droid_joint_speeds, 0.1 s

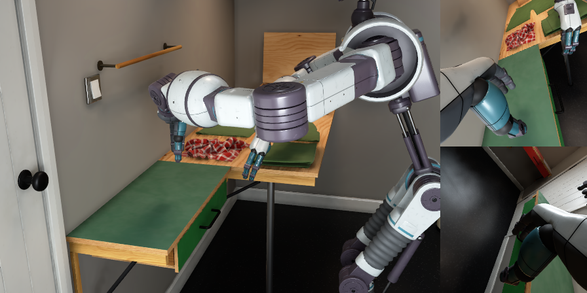R joints 82 53 -94 131 44 -44 -4, 472 -39 829, 27 -3 -96, 6 100 -1, 85, tips 21 5 153, 30 111 155, 5 111 155. L joints 96 68 -79 107 105 -57 -38, 653 277 998, 0 0 -100, -34 94 0, 80, tips 21 -8 153, 30 -108 154, 5 -108 155. Torso joints 486. Base. Camera 105 1658 1491, 27 -91 -31, -96 -28 -2

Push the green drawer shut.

[0.17, 0.22, 0.07, 0.14, 0.47, -0.03, -0.08, 0.24, 0.000, 0.000, 0.000, 0.000, 0.000, 0.000, 0.000, 0.000, 0.000, 0.00, -0.01, 0.00, -0.01, 0.00, 0.00, 0.00, 0.33, 0.000, 0.000, 0.000, 0.000, 0.000, 0.000, 0.000, 0.000, 0.000, 0.000, 0.000, 0.000, 0.00]
